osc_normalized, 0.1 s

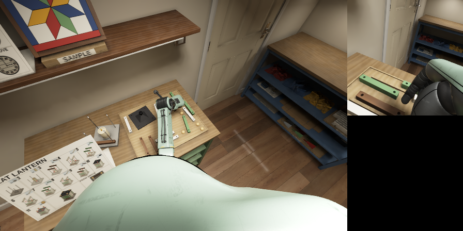R 686 -219 98, 38 10 -92, 24 -97 -1, 12, tips 20 35 148, 20 79 150, 8 52 89, -13 49 79. Base. Camera 97 -23 899, 52 -18 -83, -33 -95 0

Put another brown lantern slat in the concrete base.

[0.009, -0.040, -0.068, 0.008, 0.007, -0.014, 0.80, 0.000, 0.000, 0.000, 0.000, 0.000, 0.000, 0.000, 0.000, 0.000, 0.000, 0.000, 0.000, 0.000, 0.000, 0.000]
